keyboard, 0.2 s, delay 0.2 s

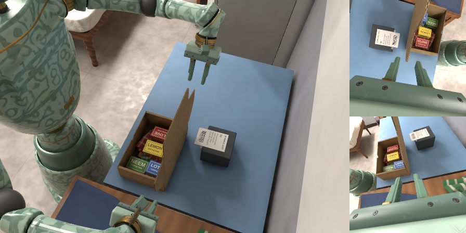R -75 838 281, 27 65 72, 94 1 -35, 30. L 77 787 697, -16 90 -39, -94 -1 35, 36. Base. Camera 1063, 0 83 56, 100 0 0

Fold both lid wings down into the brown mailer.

R> d1 f2 w3 x3 L> a1 f3 x6
